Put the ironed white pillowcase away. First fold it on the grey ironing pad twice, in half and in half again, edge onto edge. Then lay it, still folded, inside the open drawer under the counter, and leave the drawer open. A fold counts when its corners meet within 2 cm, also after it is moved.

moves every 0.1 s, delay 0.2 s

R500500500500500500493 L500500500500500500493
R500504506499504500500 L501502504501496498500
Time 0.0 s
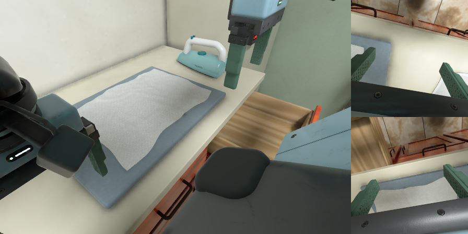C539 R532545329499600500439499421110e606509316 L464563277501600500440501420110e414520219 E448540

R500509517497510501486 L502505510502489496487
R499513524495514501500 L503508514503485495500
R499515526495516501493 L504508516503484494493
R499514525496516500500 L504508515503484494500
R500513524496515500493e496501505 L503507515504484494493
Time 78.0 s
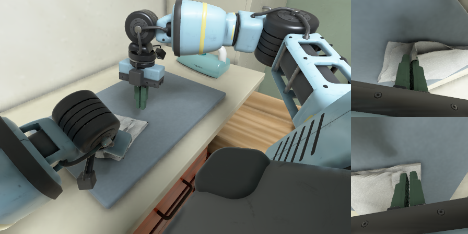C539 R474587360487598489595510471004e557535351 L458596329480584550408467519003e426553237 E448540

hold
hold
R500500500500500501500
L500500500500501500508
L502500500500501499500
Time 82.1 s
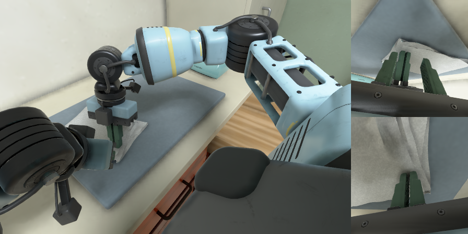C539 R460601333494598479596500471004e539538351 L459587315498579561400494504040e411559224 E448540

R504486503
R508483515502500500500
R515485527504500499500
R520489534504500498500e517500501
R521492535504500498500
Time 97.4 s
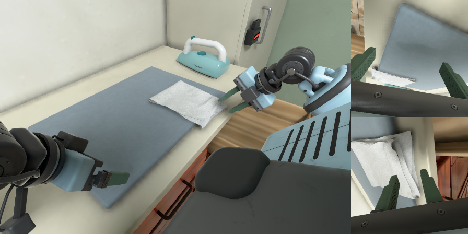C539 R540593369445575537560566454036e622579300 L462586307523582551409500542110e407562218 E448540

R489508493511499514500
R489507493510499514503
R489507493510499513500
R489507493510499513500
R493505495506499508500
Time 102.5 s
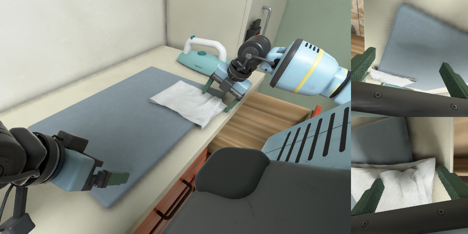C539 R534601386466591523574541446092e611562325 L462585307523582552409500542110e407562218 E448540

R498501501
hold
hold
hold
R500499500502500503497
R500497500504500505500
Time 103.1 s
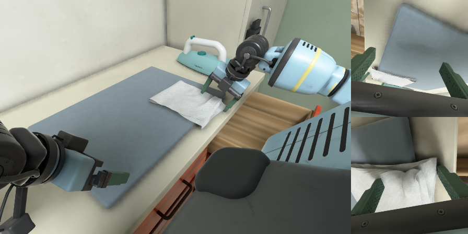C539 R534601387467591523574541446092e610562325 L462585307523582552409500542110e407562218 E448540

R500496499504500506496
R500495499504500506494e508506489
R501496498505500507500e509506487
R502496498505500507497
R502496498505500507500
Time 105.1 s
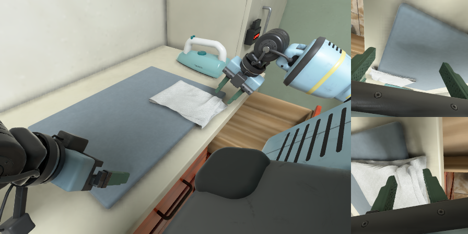C539 R540594384464590524572543446045e615565318 L462585307523582552409500542110e407562218 E448540

R508507499490501486491
R509507498489501486500
R508507498490501487500
R505505499494500492500
R502501499498500497500
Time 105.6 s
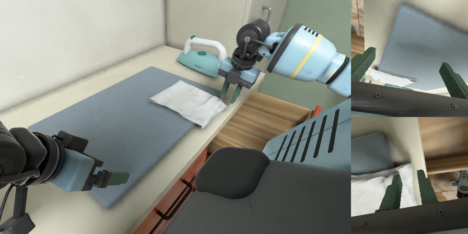C539 R545597383489599506578512439027e608557329 L462585307523582552409500542110e407562218 E448540

hold
hold
R499507501500500500497
R499513501
R499514501
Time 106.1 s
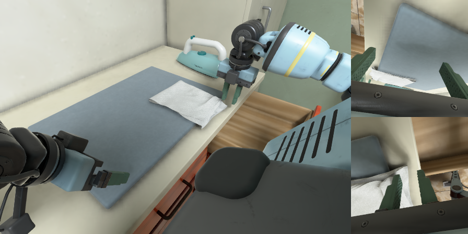C539 R546598383494600502579506439027e606555331 L462585307523582552409500542110e407562218 E448540

R499513501
R499512501
R499510501
R499506501
hold
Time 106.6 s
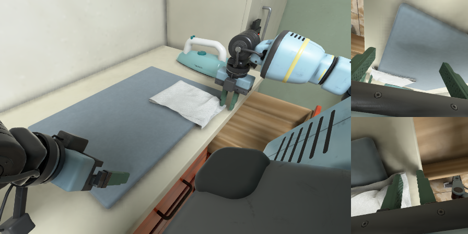C539 R545605383494600502579506439024e606556331 L462585307523582552409500542110e407562218 E448540

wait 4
R499500500
R498499501501500501500
R498500501
R499502500500500500494
R498502501
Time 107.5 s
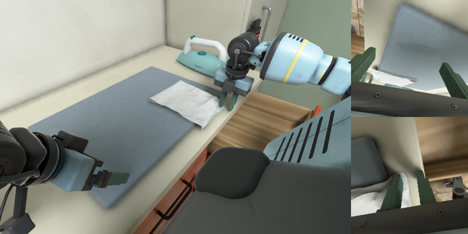C539 R545606383494600503579507439024e605556331 L462585307523582552409500542110e407562218 E448540

R498501502500500500492
R498501502
R498501502500500500496
R497501502
R497501502500500500495
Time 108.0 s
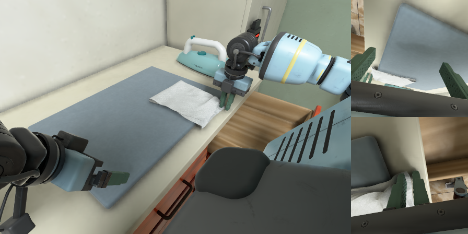C539 R544606384493600503579507439012e605555332 L462585307523582552409500542110e407562218 E448540

R498501502
R498501502
hold
hold
hold
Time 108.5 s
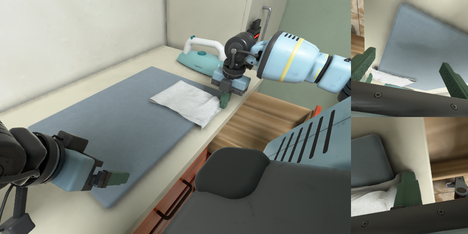C539 R542606385493600503579507439000e604555333 L462585307523582552409500542110e407562218 E448540

R501488500
R501475500
R498469500
R493470502500500498515
R479478508500501495500
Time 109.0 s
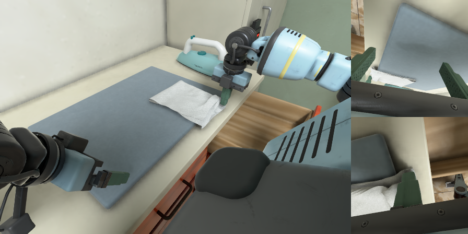C539 R542601385493600503579507439000e603554333 L462585307523582551409500542110e407562217 E448540

R464487515500502492523
R456493519500502490500
R455495519501502491504e448477526 L499500500
R455498518501502493500e447485521
R454502518501501496500
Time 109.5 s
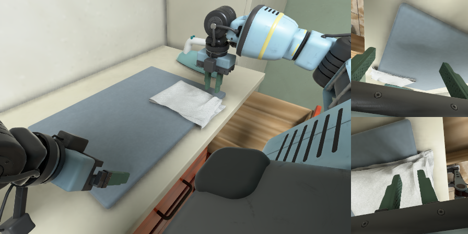C539 R529590390504600503578499437028e588545343 L462585307523582551409500542110e407562218 E448540

R453505518
R454507518
R454508518500500500500
R457508516
R473505510
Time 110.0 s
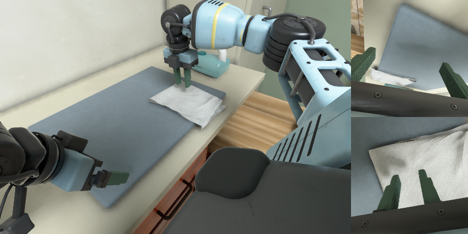C539 R504592400511599504576494436031e559538351 L462585307523582552409500542110e407562217 E448540

R491502504
hold
L501500500
hold
hold
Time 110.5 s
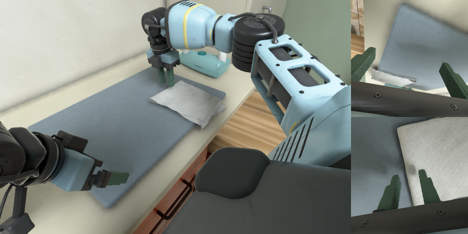C539 R492594404511599503576494436031e543538351 L462585307523582552409500542110e407562218 E448540

R500506501
R500513502
R499517503
R499515503e498509500
R499509501e500508500
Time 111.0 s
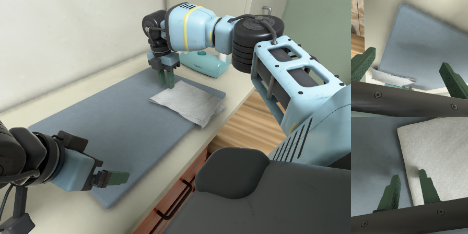C539 R492597405511599504576494436031e543539352 L462585307523582552409500542110e407562218 E448540

R500503500500500500492
R502501499
R502500498500500500490
R503501498
R503501498500500500492
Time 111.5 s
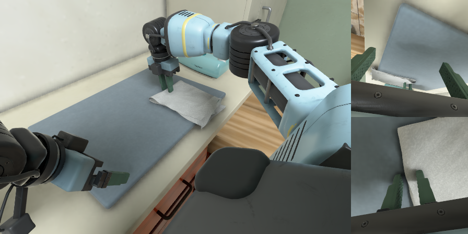C539 R492601405511599504576494436023e543542352 L462585307523582552409500542110e407562218 E448540

R503501498
R503501498
R504501498
R504501497500500500495
R503501498
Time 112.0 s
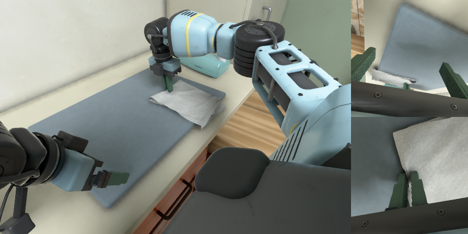C539 R493601404511599504576494436008e545541352 L462585307523582552409500542110e407562218 E448540

hold
hold
hold
hold
R499500500
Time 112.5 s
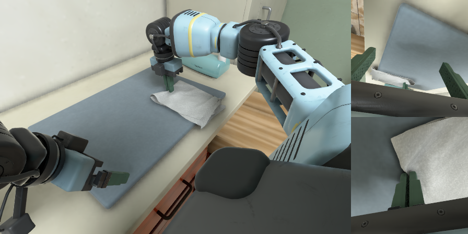C539 R495600404511599504576494436002e547541352 L462585307523582552409500542110e407562218 E448540

R499497500
R497497501
R496499503
R496500504
R496500503
hold
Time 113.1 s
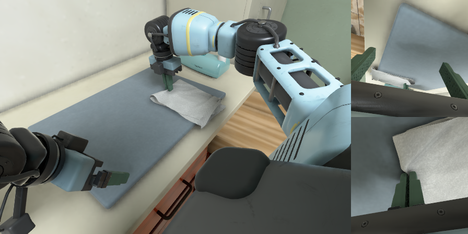C539 R493599404511599504576494436002e545541352 L462585307523582552409500542110e407562218 E448540

hold
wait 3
R498500502
R497500503
R496501503
R497501503
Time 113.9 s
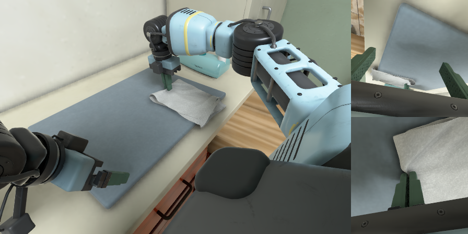C539 R492599405511599504576494436002e543541352 L462585307523582552409500542110e407562218 E448540

hold
hold
hold
R499500501500500500510
R498500502500500500511
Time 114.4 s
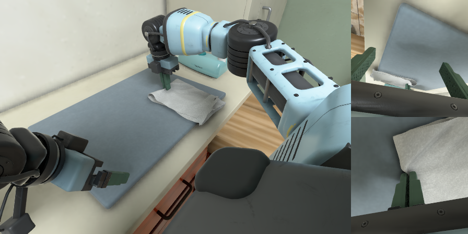C539 R491599406511599504576494436002e541541352 L462585307523582552409500542110e407562218 E448540

R497501502
R498499502
R499490501
R501480498
R509480487499499503500
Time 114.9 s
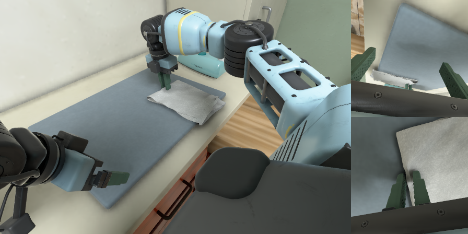C539 R490599407511599503576494436013e539541351 L462585307523582551409500542110e407562218 E448540

R519486474498499505500
R528492465497498507500e563502499
R530496460496498507500e563509495
R531501458496499506500
R530504458497499504500
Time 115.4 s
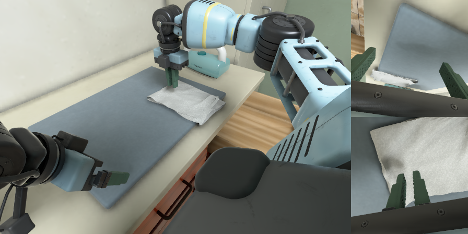C539 R499591395503600501578498438013e557538351 L462585307523582551409500542110e407562218 E448540

R531508458
R529509461
R518507475
R506503490
hold
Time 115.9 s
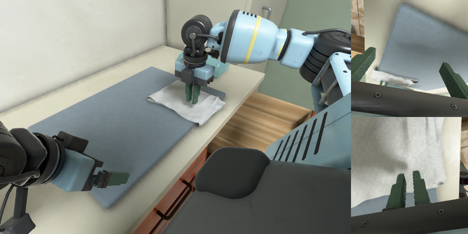C539 R514594374498600498579500439013e584544345 L462586307524582551409500542110e407562218 E448540

hold
R499506500
R498512499
R497515499
R497514499
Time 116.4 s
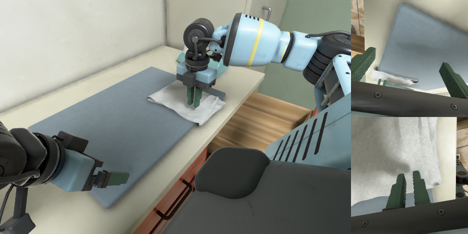C539 R514596373498600498579500439013e586545344 L462586307523582552409500542110e407562218 E448540

R499508499
R502503498
R504500497
R504500497
R504500497
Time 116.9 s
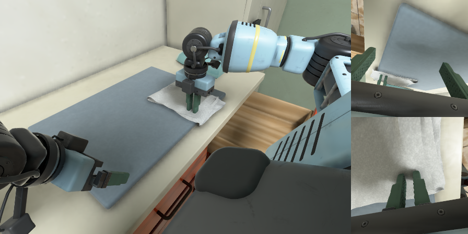C539 R514601372498600498579500439013e586546344 L462586307523582552409500542110e407562218 E448540

R504500497
hold
hold
hold
hold
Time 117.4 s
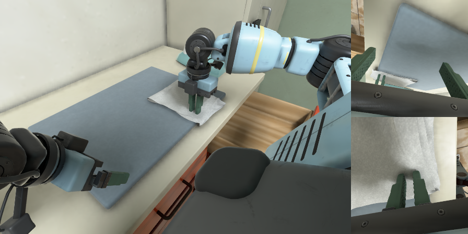C539 R516601371498600498579500439013e588546343 L462586307523582552409500542110e407562218 E448540

R501501498
R503501497
R504500497
R504500497
hold
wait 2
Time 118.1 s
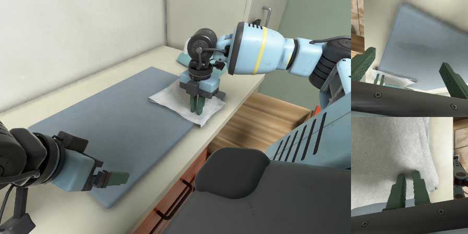C539 R517601370498600498579500439013e589547343 L462586307523582552409500542110e407562218 E448540

R501489500
R502479499501500501504
R505479497503500505500
R510487496506500508506
R514494495509500511500
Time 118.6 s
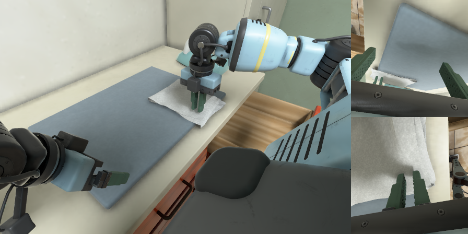C539 R518596370498600498579501439016e590547342 L462586307523582551409500542110e407562217 E448540

R515497494510499513505
R515498494510499514500
R515498494510500514505e534520466
R515498493510500513500
R515498493510499513504
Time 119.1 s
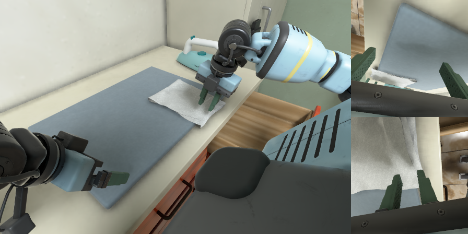C539 R524592367477596513577526441027e606556330 L462586307523582552409500542110e407562218 E448540

R512500495510499514500
R510503497510500514500
R507504500510500513500
R504505502510499513504
R501507503510499513500
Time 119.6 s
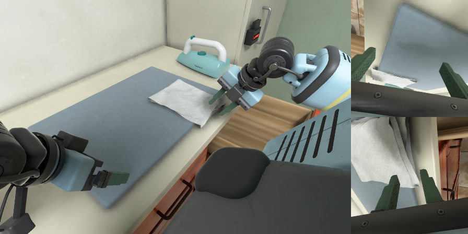C539 R531592364453583530566556450036e620568310 L462585307523582551409500542110e407562218 E448540

R500508504510500514500e505521468
R500508504510500514500
R500509504511500513504
R500510505510499513500
R500509504509499513500
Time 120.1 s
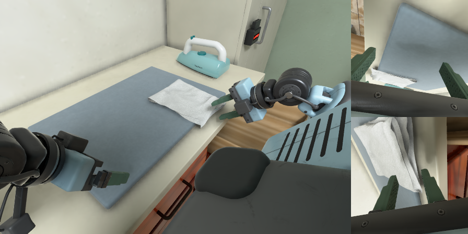C539 R532595366435562544549579463040e624580292 L462585307523582552409500542110e407562218 E448540

R500505503506500508500
hold
hold
hold
R499500505500500500500
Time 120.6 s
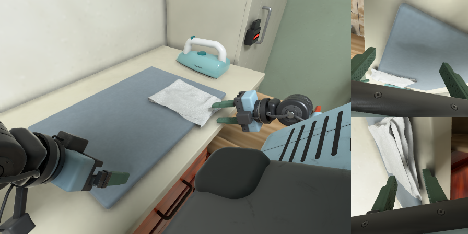C539 R532598367426543551535590474044e622589282 L462585307523582552409500542110e407562218 E448540

R497501511
R494501513
R493500511
R491500508
R489499506501500501500e498499511
